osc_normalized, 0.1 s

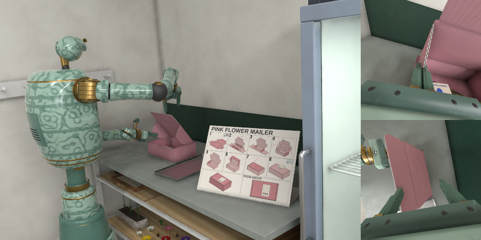R 581 -123 300, 20 34 -92, 98 -3 20, 85. L 553 38 116, 97 -1 -24, 0 -100 2, 2. Base. Camera -662 -1779 635, 60 77 -20, 77 -63 -9

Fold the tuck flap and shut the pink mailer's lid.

[0.002, 0.036, -0.044, -0.005, 0.016, 0.003, -0.55, 0.000, 0.000, 0.000, 0.000, 0.000, 0.000, 0.99, 0.000, 0.000, 0.000]
